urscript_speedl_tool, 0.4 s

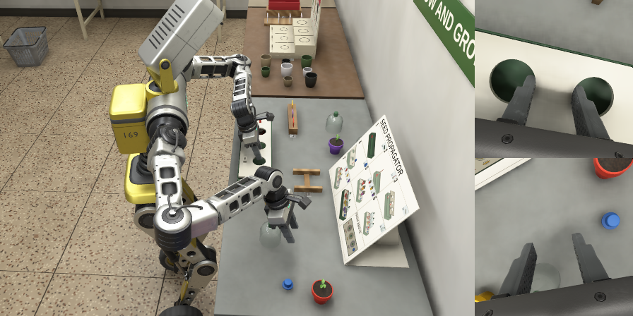R 144 943 751, 35 93 -11, -30 0 -95, 44. L 66 996 1173, 31 95 -1, -6 0 -100, 42. Base. Camera 1065, -1 66 75, 100 2 0

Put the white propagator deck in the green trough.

speedl(in_tool([0.000, 0.000, 0.000, 0.00, 0.00, 0.00]), a=5) # right
rq_move(154) # right
speedl(in_tool([-0.007, 0.001, 0.024, 0.00, 0.00, 0.00]), a=5) # left
rq_move(181) # left
set_base([0.000, 0.000, 0.000])
